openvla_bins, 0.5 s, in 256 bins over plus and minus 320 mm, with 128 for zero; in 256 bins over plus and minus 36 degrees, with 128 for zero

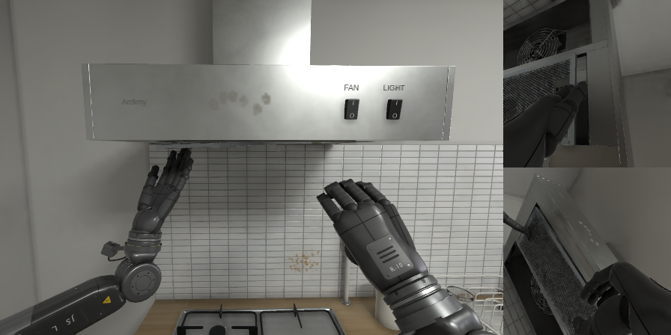R 133 69 368, -4 -23 97, -48 -85 -22, 25, tips 15 27 124, 21 67 125, 4 67 125, -12 67 121, -28 69 109. L -221 -13 439, -19 -90 -38, -43 43 -79, 30, tips 56 -104 74, 27 -143 97, 0 -154 101, -18 -145 97, -40 -123 85. Base. Head 0 5. Camera 809, 0 -100 -9

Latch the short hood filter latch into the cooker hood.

128 128 128 128 128 128 67 128 128 128 128 128 128 128 128 128 128 128 128 128 128 128 127 122 127 127 127 134 78 128 128 128 128 128 128 129 128 128 128 127 127 128 128 128 128 128 128 128 128
